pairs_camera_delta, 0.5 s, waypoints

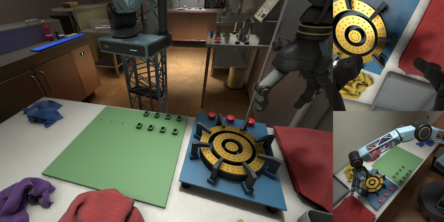R 328 -21 465, 5 80 60, 100 -9 3, 89, tips 0 -57 176, 30 124 157, 0 55 178, -30 124 157. Camera 533, -3 -80 -60

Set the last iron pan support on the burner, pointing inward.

position x=+0 y=-7 z=-5 rotation rx=+0.1 ry=-0.1 rz=+0.1 grip=+1 thumb thumb_x=+0 thumb_y=+0 thumb_z=+0 index index_x=+0 index_y=+0 index_z=+1 middle middle_x=+0 middle_y=+1 middle_z=+0 ring ring_x=+0 ring_y=+1 ring_z=+0
